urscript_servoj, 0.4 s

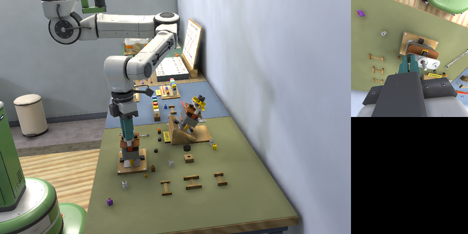R joints -1 88 104 117 -81 -79 36, 526 -304 133, 0 0 -100, -45 90 0, 9. Torso joints 432. Base. Camera 606 -1280 608, 8 91 -40, 99 -11 -6
servoj([-0.0090, 1.5297, 1.8192, 2.0472, -1.4162, -1.3726, 0.6202])
rq_move(230)
set_torso([0.432])
set_base([0.000, 0.000, 0.0000])

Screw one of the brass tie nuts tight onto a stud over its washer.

servoj([-0.0068, 1.5378, 1.8262, 2.0465, -1.4201, -1.3621, 0.8550])
rq_move(255)
set_base([0.000, 0.000, 0.0001])
